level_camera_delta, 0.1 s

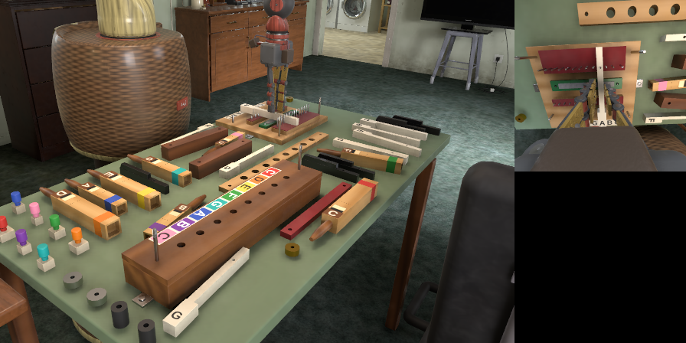R 62 394 1241, 1 100 0, -60 0 -80, 18. Base. Camera 468, 1 44 90, 100 -3 0

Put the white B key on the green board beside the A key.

R528480494500500500525
